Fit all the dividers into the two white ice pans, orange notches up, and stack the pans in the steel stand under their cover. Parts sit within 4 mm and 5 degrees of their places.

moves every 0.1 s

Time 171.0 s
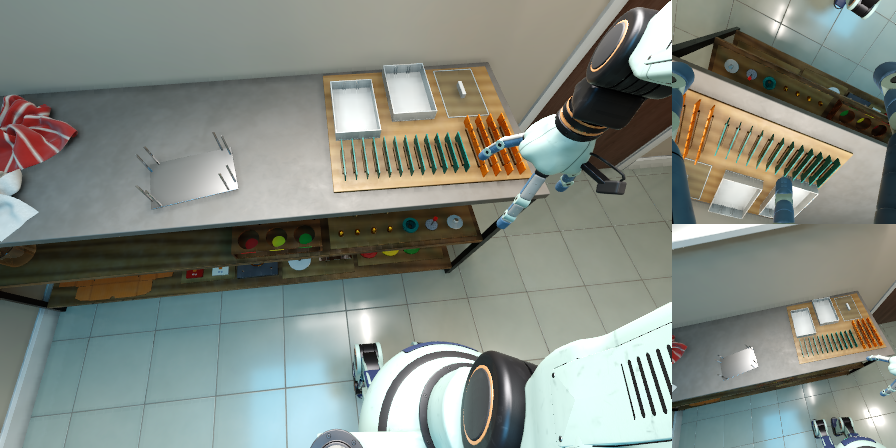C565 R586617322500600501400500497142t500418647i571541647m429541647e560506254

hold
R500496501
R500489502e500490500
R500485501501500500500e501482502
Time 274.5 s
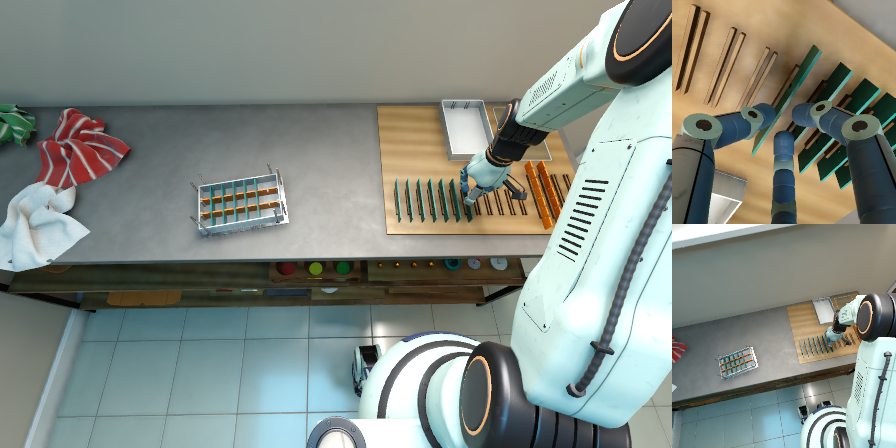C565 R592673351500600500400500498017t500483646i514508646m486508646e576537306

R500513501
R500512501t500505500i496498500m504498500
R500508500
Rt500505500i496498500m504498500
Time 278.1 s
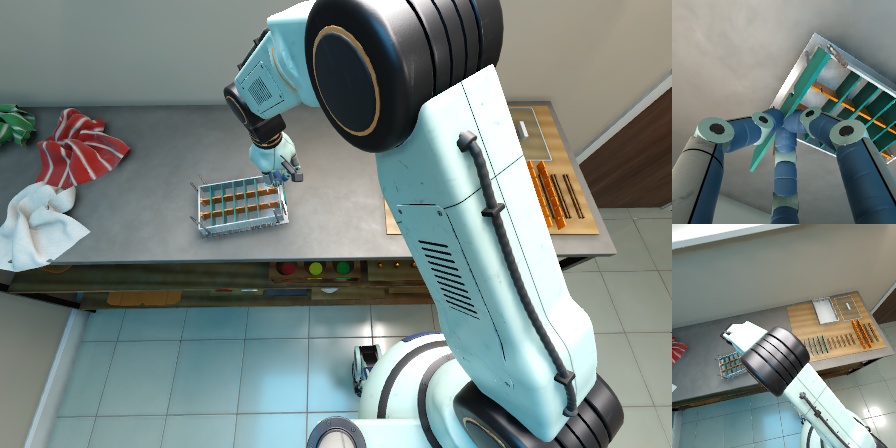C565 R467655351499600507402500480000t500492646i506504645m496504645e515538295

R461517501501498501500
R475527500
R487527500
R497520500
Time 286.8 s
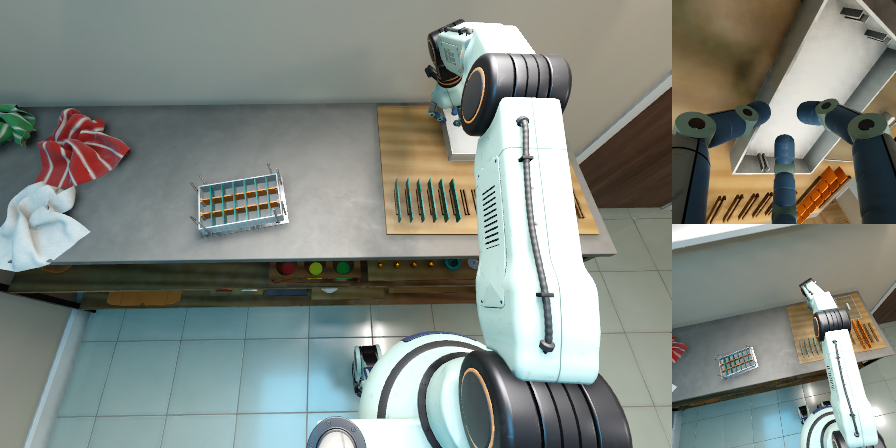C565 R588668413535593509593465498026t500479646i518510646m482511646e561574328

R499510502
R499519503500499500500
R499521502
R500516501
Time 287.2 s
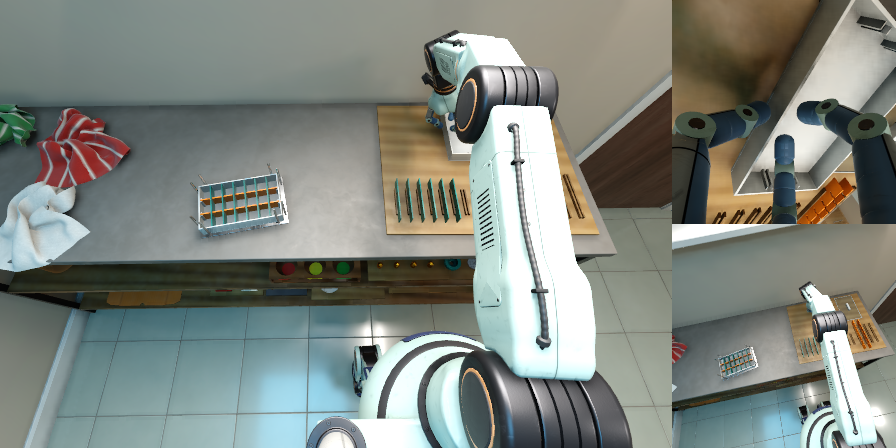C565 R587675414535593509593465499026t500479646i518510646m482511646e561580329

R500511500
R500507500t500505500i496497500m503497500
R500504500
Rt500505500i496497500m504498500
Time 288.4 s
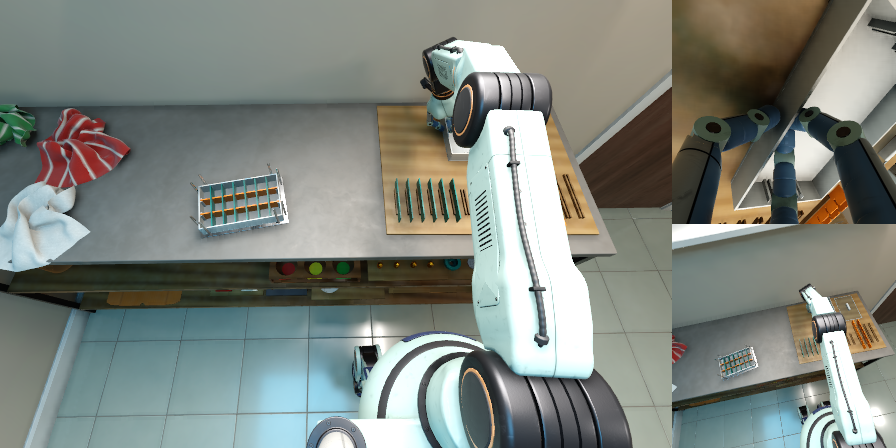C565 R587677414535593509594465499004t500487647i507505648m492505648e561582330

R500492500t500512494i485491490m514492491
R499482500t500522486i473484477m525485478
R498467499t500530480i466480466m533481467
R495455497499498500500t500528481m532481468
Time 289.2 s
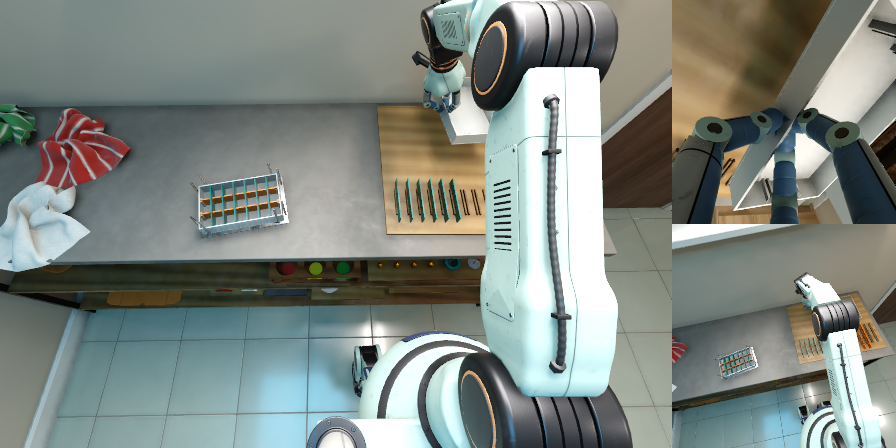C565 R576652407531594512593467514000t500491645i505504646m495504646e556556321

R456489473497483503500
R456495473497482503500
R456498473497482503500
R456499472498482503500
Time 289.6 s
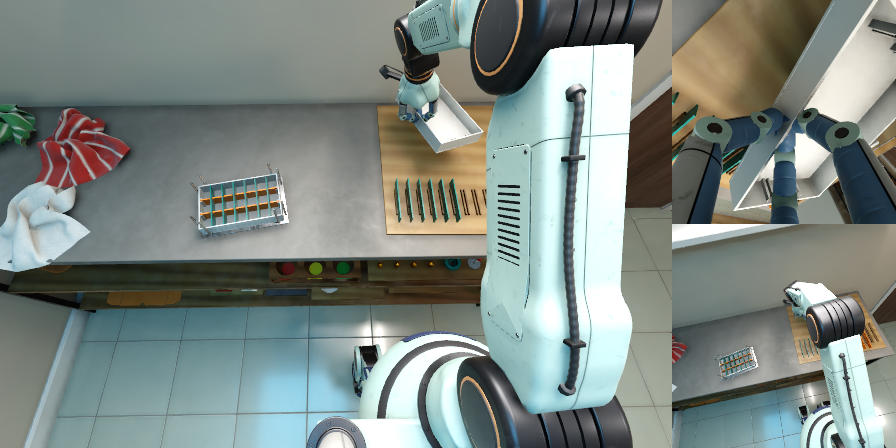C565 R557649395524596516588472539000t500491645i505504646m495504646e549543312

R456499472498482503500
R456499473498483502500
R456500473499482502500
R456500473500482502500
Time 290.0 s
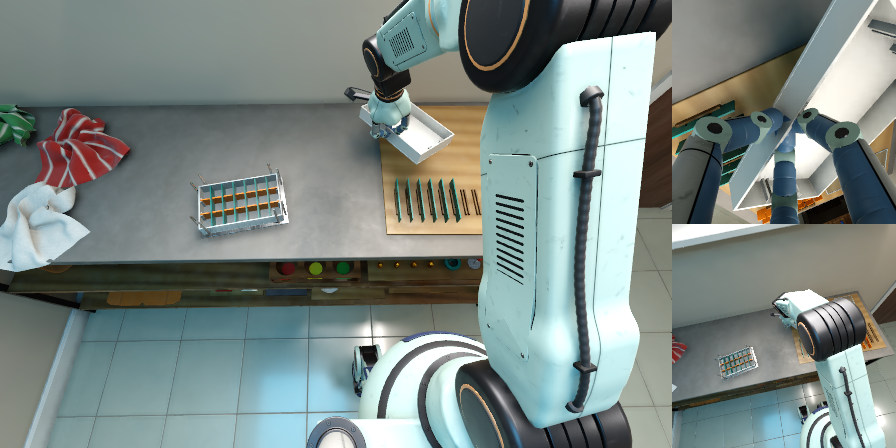C565 R535649381515597520572476565000t500491645i505504646m495504646e543534305

R456499473500482502500
R456499473500482502500
R457500473501482502500
R456500473501482501500
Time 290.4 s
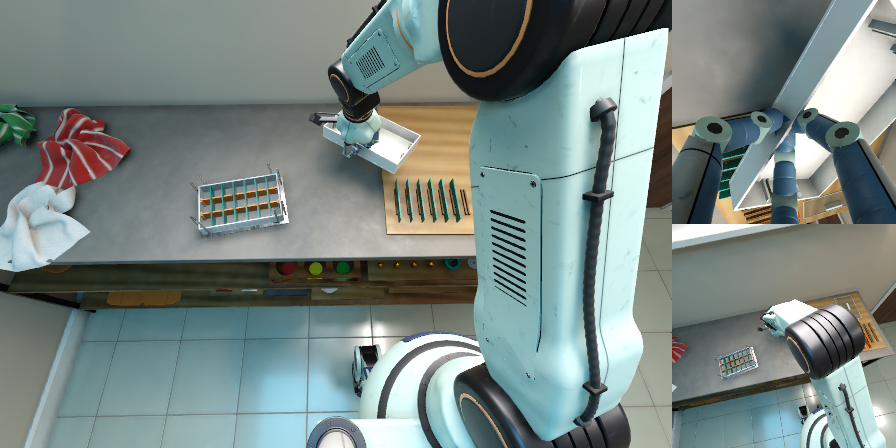C565 R515649369506597524552476582000t500491645i505504646m495504646e536529297

R456499473501482501500
R456500473502482501500
R456500473502482501500
R456499473502482501500
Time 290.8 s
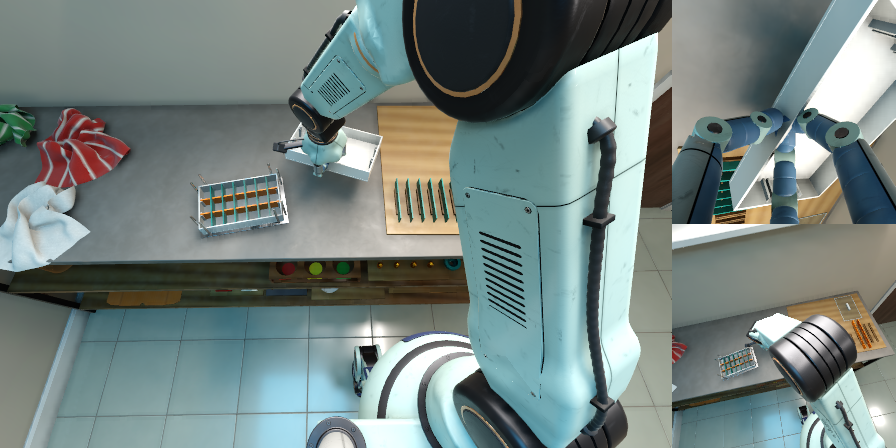C565 R498649359500596527531474591000t500491645i505504646m495504646e530526291

R457500473503482501500
R457500473504482500500
R457500473504483500500
R456499473504483500500
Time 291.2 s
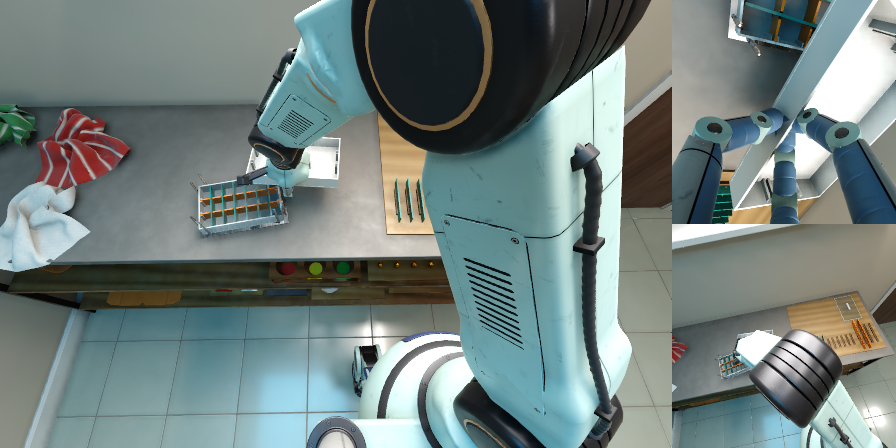C565 R476649345491594532502468595000t500491645i505504646m495504646e523525285

R458501474504483500500
R462504476504484500500
R475509484503489500500
R487512492502495500500
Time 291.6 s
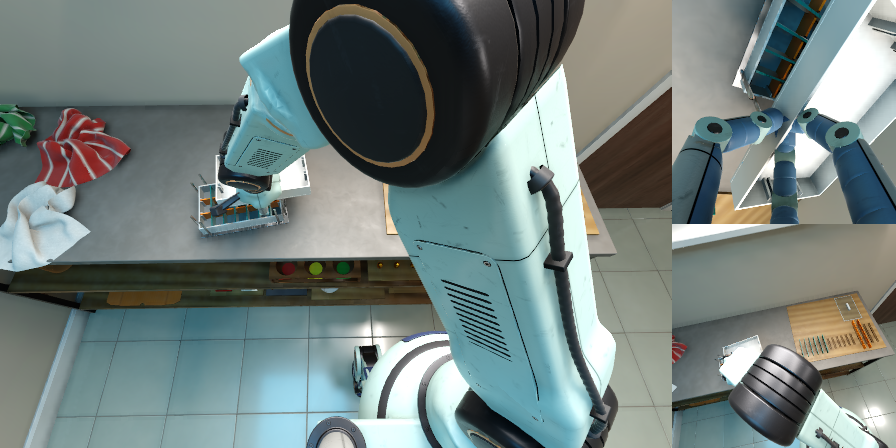C565 R462652337485593534484464592000t500491645i505504646m495504646e515526281

R495508498
hold
R501499500500500501500
Rm531481469
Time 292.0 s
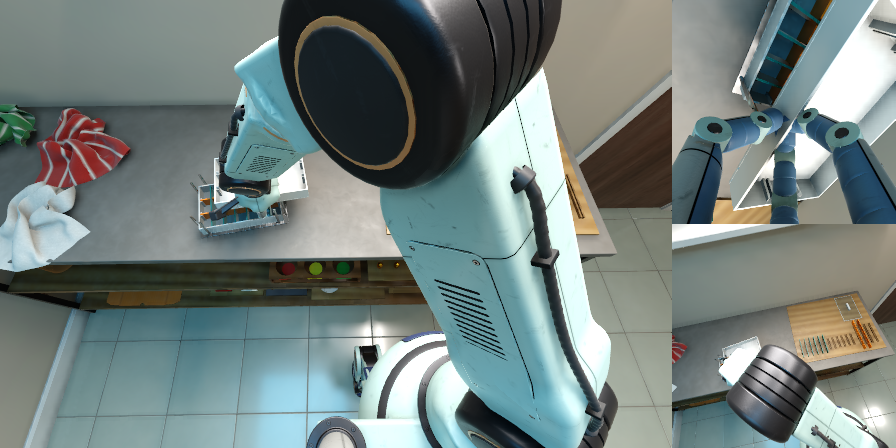C565 R461653336484593534483464592000t500491645i505504646m495504646e514528282

hold
R499499500
R493500499501500500500
R486500497
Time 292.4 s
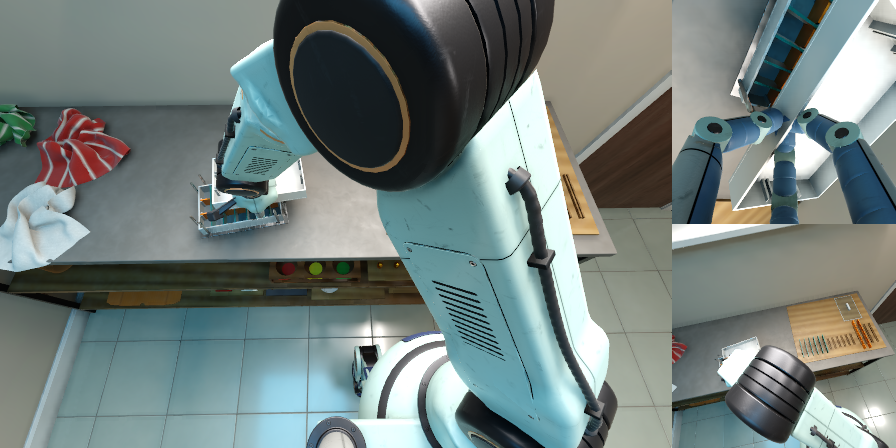C565 R460654336484593534483463591000t500491645i505504646m495504646e513528282

R475501495502499499500
R466502493503499499500
R466504493
R472506494502500500500
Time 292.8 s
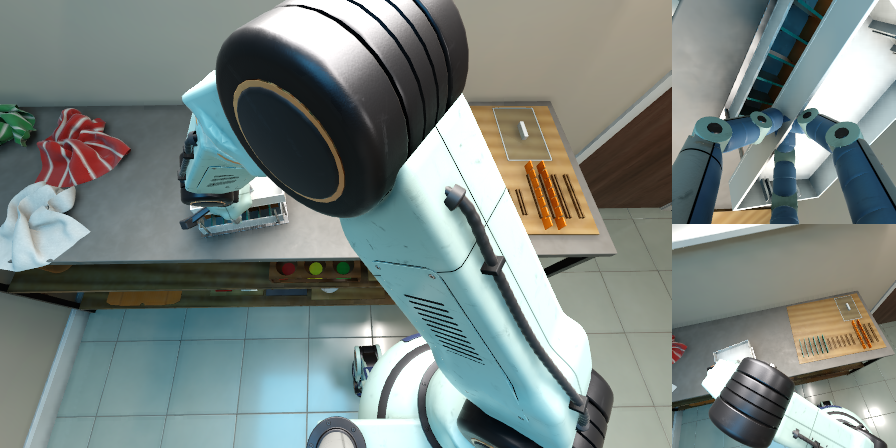C565 R446655333485592536482461590000t500491645i505504646m495504646e506532280

R484511497
R493515499
R499519500
R500520500
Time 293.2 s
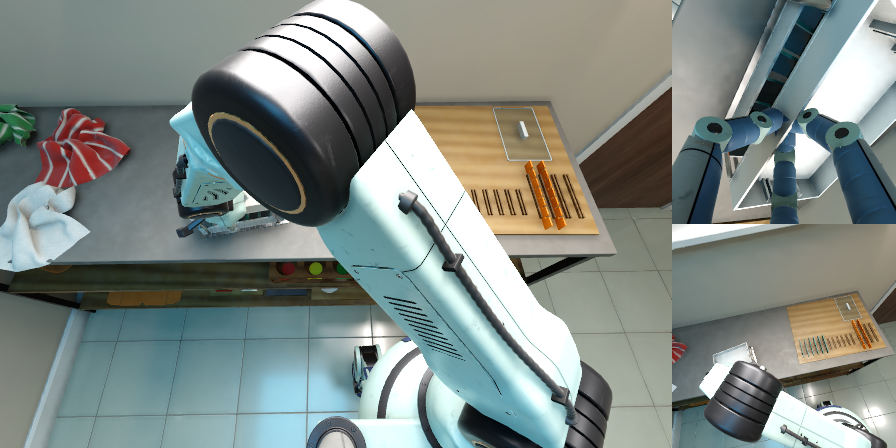C565 R443663332485592537482461590000t500491645i505504646m495504646e500538281

R500520500
R500518500
R500512500
R500507500
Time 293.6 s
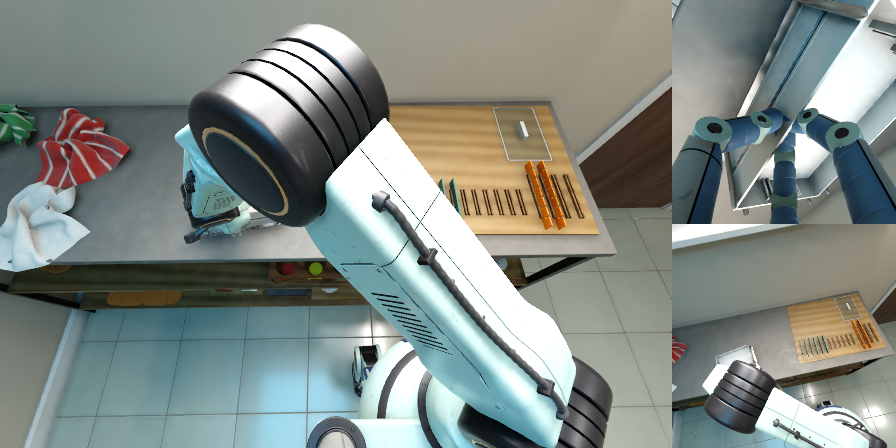C565 R443670332485592537482461590000t500491645i505504646m495504646e497542283

R500503500
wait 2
Ri468480468
Rt500518489i477485479m522486480
Rt500502497i497497494m503497494
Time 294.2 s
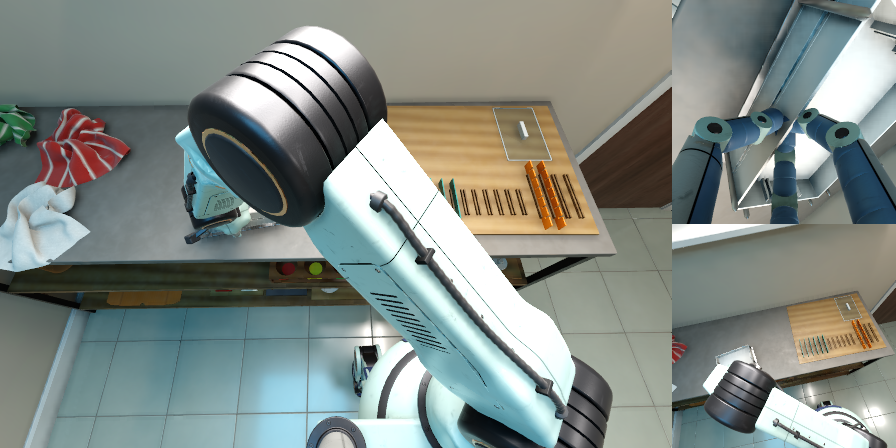C565 R443670332485592537482461590000t500491645i505504646m495504646e497543283

R500500501t500490501i512505500m489505500
Rt500488502i513506501m488506501
R500499500t500488502i513505502m488505502
Rt500495501i506503501m494503501
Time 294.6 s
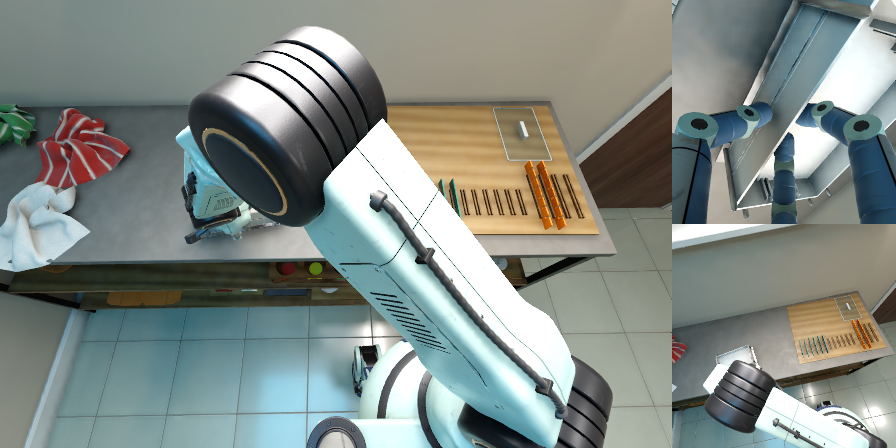C565 R443670332485592537482460590020t500480646i515509646m485509646e497543283

R500498500t500502500i501500500m499500500
R500492500t500509497i490495496m509495496
R501485500t500505500i497498500m503498500
R505477500500499499500t500508497i490494495m510495496
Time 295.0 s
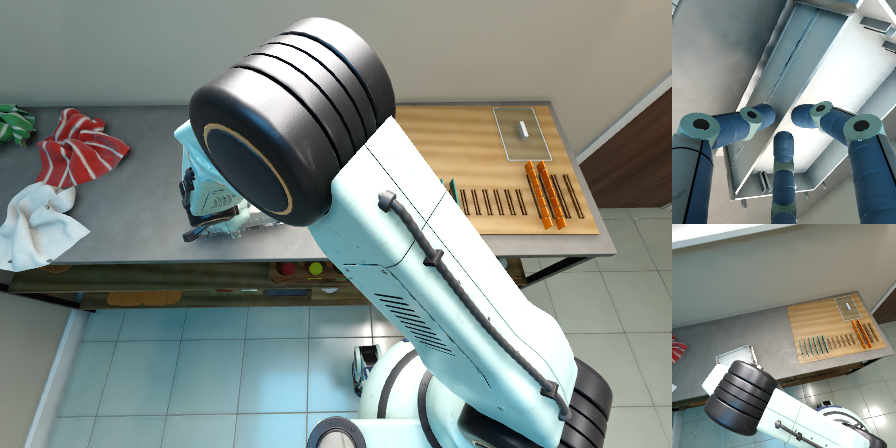C565 R443667332485592537482460590015t500484645i513507645m487507644e499541282

R511473501500497499500t500499501i502501502m498501502
R527481503499495498500t500506498i493496497m507496497
R542491505498493496500t500497502i504503503m496502503
R551497507498492495500m496502502
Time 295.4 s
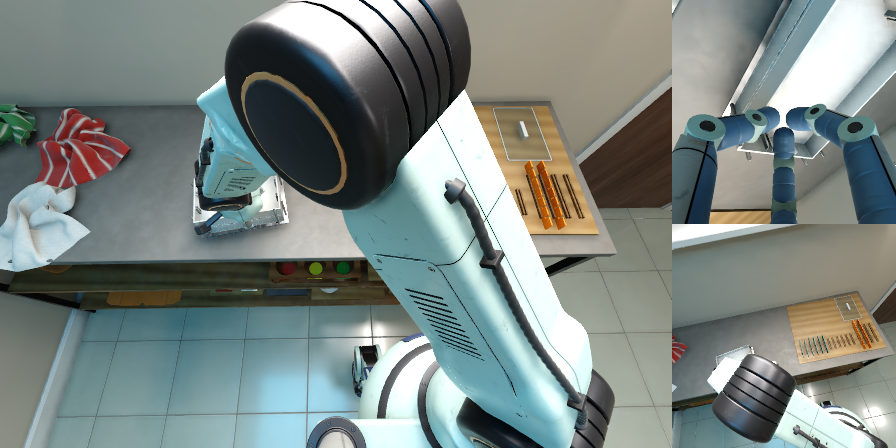C565 R454658334485592535474462589007t500487645i509505644m490505644e508532282

R552500507498491495500
R553501506498491495500
R552500506498491495500
R553500506498490495500i501500500
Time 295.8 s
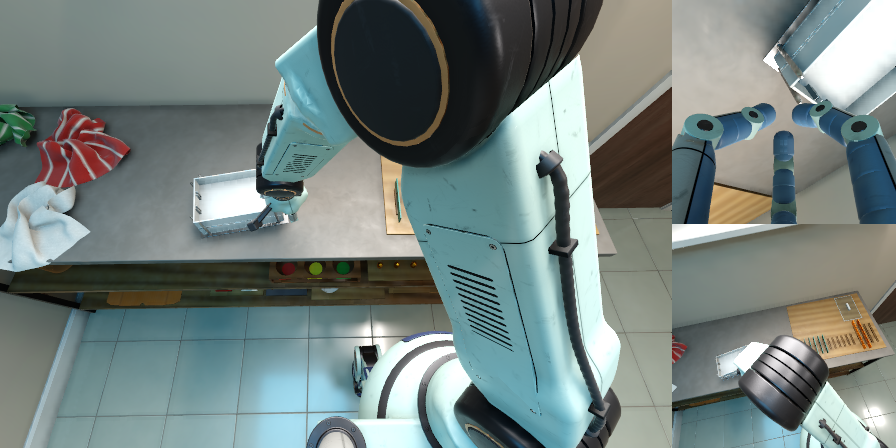C565 R477658337487594531459466585017t500483647i514508647m485508646e520526285

R553500506498491495500
R552501506498491496500
R552501506498490496500
R552500506498490495500
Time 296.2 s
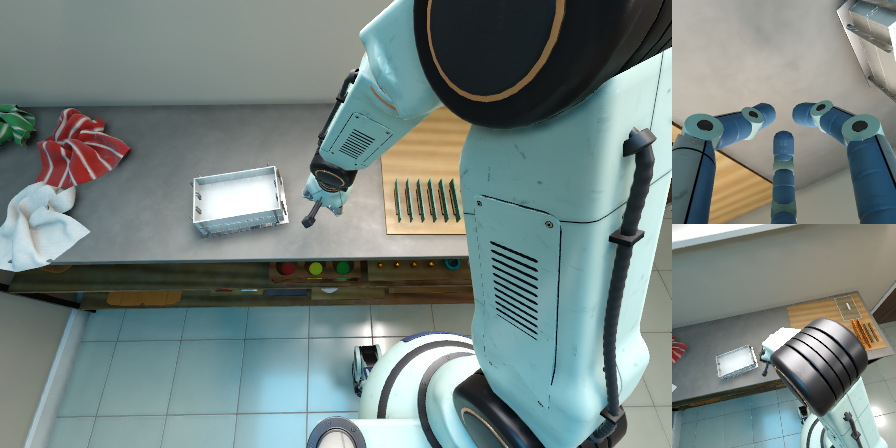C565 R501658339488596527445471579018t500483647i515508647m485508646e532523287

R552499506498490495500
R552499506498490496500
R553499507498490496500
R552500507498490496500
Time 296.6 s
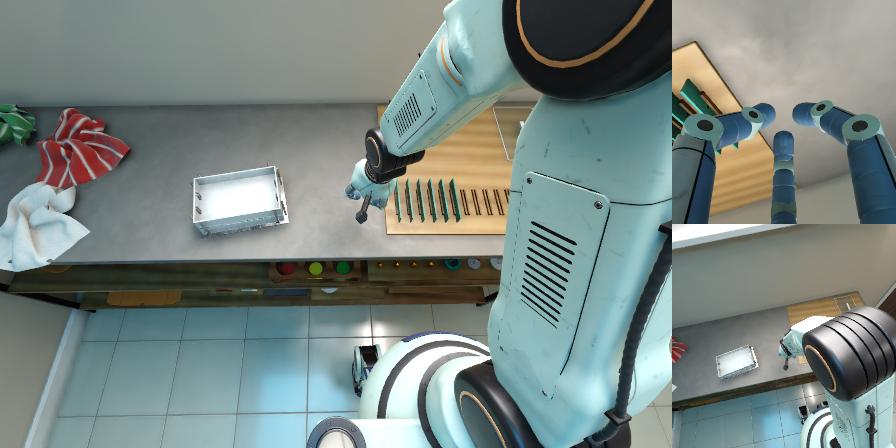C565 R524658342491597523433477570018t500483647i515508647m485508646e543521289

R552500507498490497500
R552500506498490497500
R553501506498490496500
R553501506498490496500
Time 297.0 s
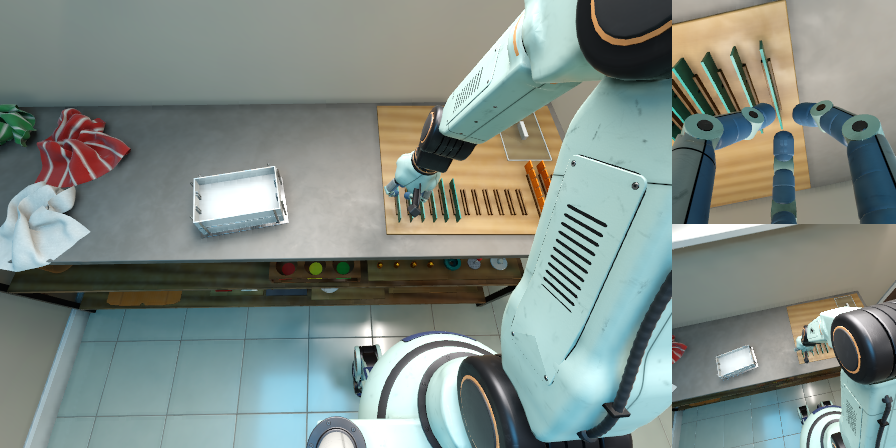C565 R547658345492598519422482560018t500483647i515508647m485508646e554521291

R553501506498490496500
R553500506498490496500
R553500506498490497500
R553501507498490497500
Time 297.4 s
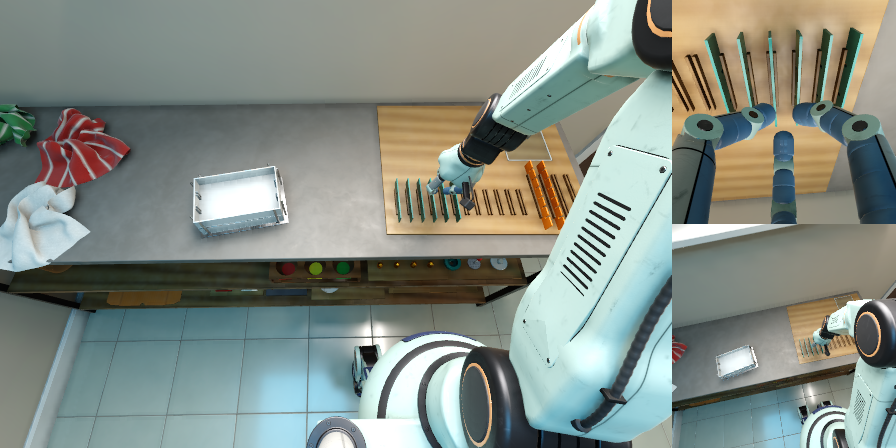C565 R571658348493599515413487548018t500483647i515508647m485508646e565523293

R553501507497490497500
R552500506497490497500
R552500506498490497500
R552500507498490497500
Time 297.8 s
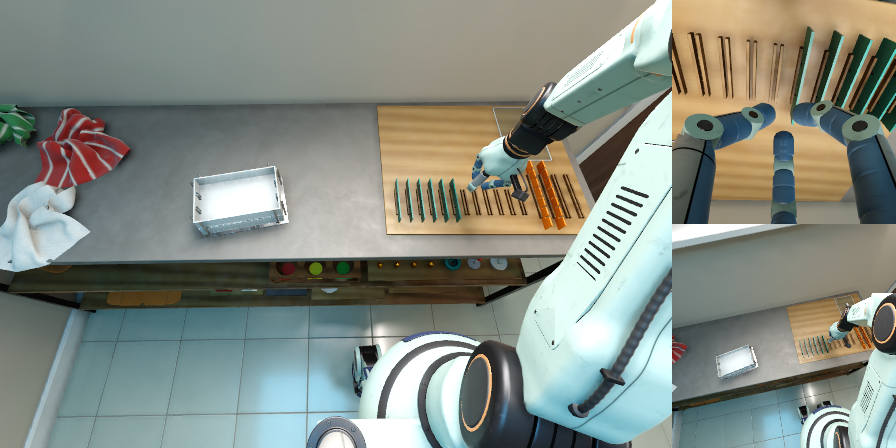C565 R594658351495599510406492534018t500483647i515508647m485508646e576527296

R552501507498490497500
R552501506498490497500
R552500506498490497500
R552500507497490497500
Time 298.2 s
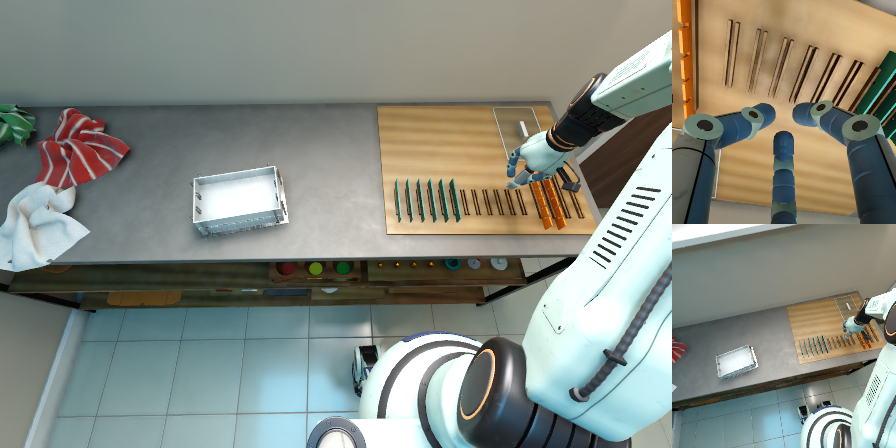C565 R618658354497600506402496519018t500483647i515508647m485508646e587534299

R553501507497490498500
R553504507498491498500
R550509506498491498500
R541520505498492498500
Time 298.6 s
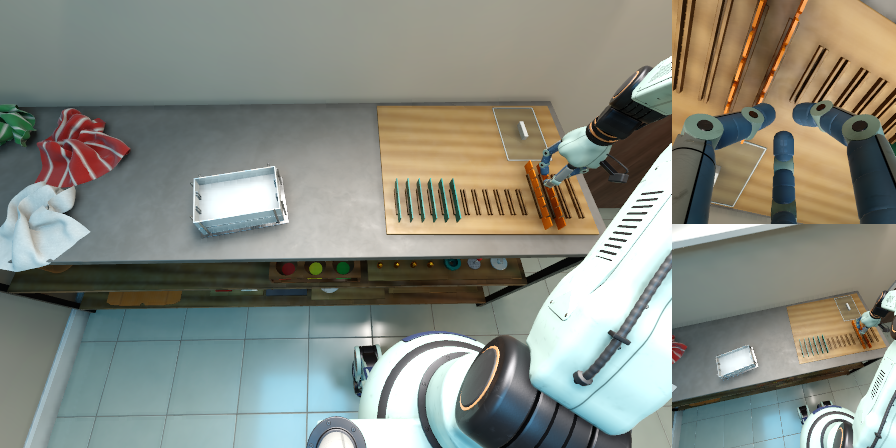C565 R641660357499600501400499505018t500483647i515508647m485508646e599544302

R531529504499494498500
R518527503500497499500
R506520501
R500510500500500499500
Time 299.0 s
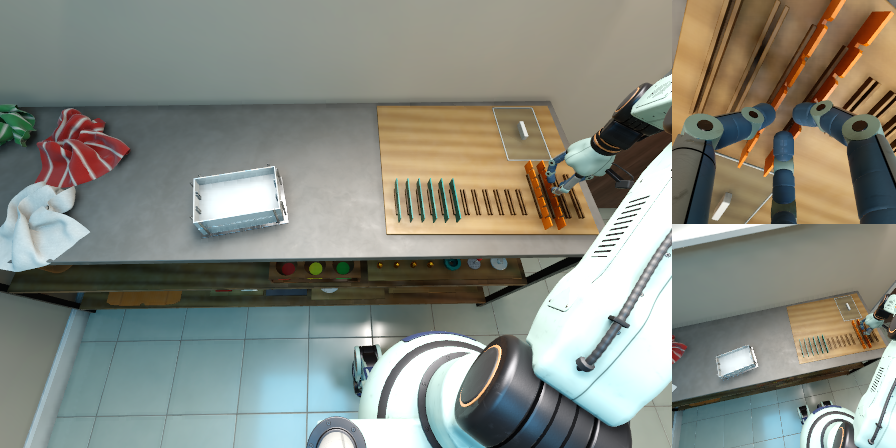C565 R650671358500600500400500499018t500483647i515508647m485508646e605555305

hold
R499500500
hold
R500501500
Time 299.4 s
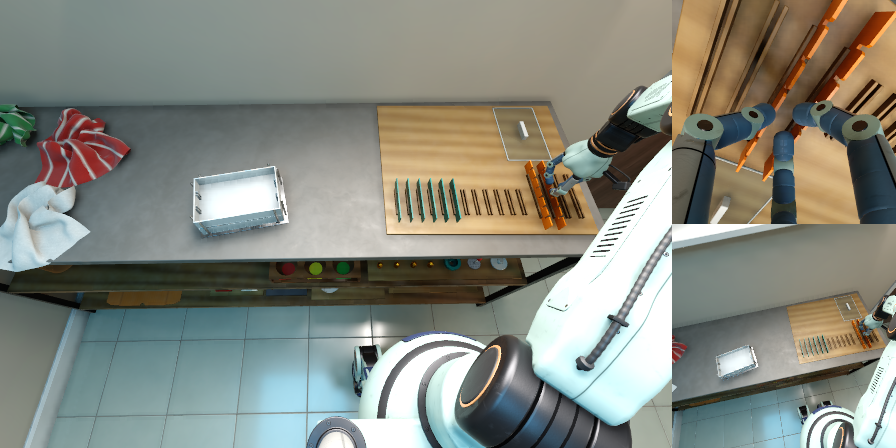C565 R650672358500600500400500499018t500483647i515508647m485508646e605555306

R503501498
R505503496501499500500
R504506497
R501510499
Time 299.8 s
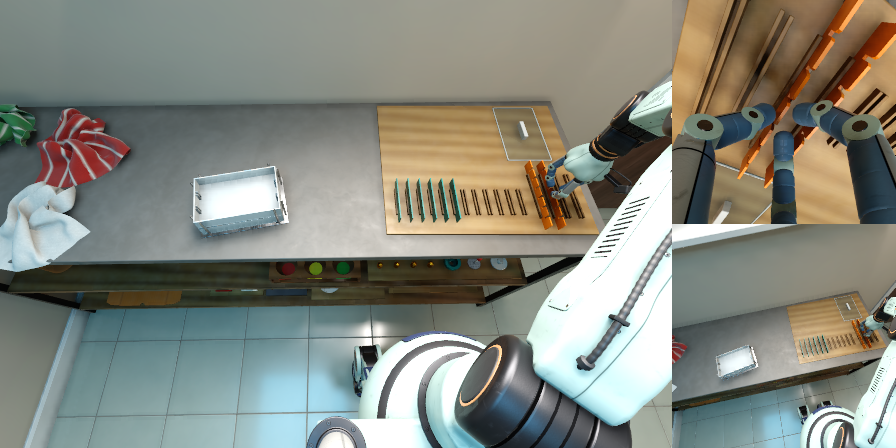C565 R651674357500600501400500498018t500483647i515508647m485508646e607556305

R500512500
R500511500t500505500i496498500m504498500
R500507500
R500503500t500505500i495498500m504498500
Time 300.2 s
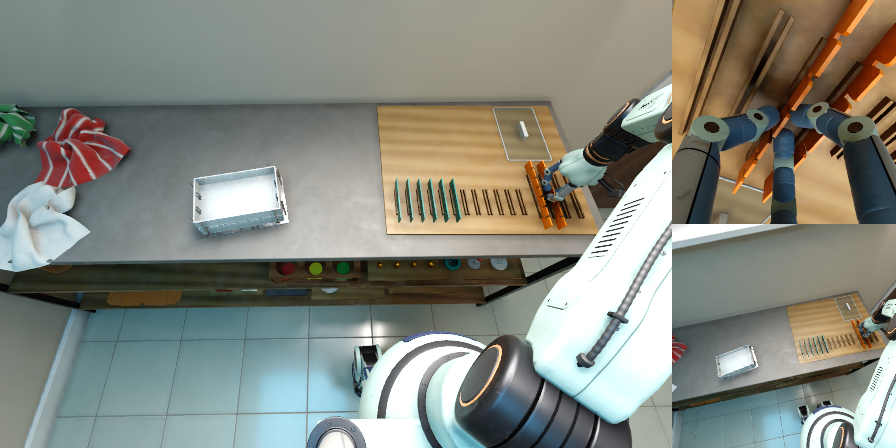C565 R651678357500600501400500498010t500488647i512507647m488507647e607559306

Rt500505500i495497500m504498500
Rt500505500i495497500m504498500
Rt500500499i495497500m502499500
Rt500502499i496497499
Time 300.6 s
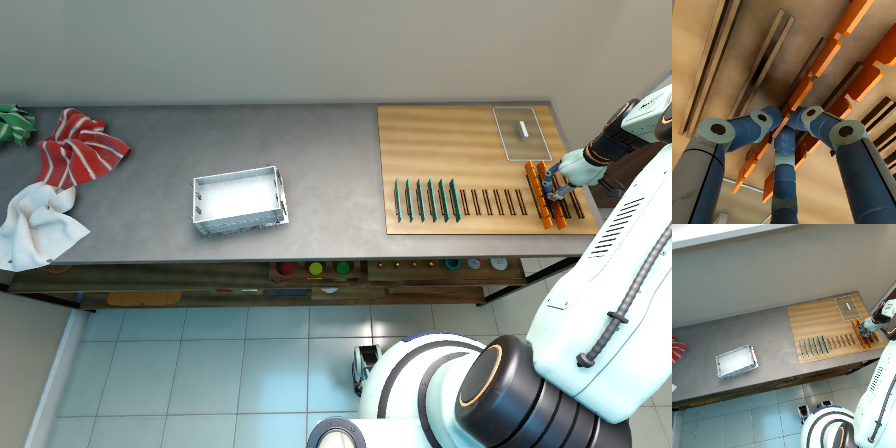C565 R651678357500600501400500498005t500489647i508506648m491506647e607559306

Rt500513493i486491490m514491491
R500499500t500524486i474484478m526484479
R500492500t500530479i468480467m532481469
R499483500i469480469m531481471
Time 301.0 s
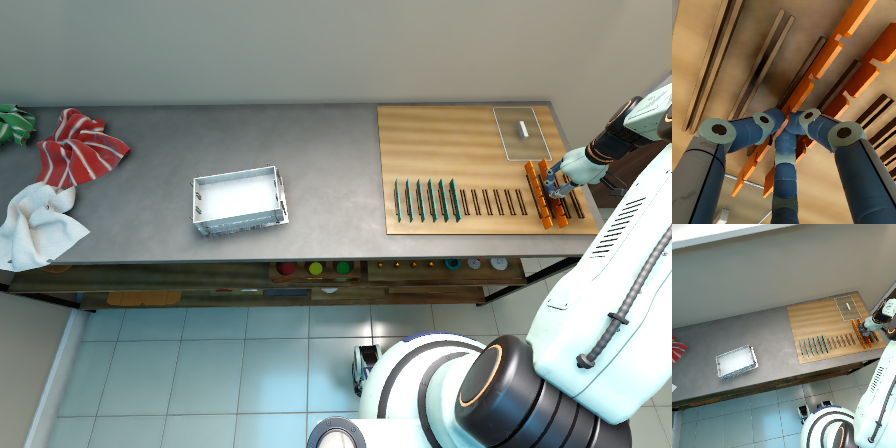C565 R651675357500600501400500498000t500492646i504505646m494505645e607558306

R497469500500501500500t500528480
R492458500500502500500
R478458500500504500500
R464466499499506500500
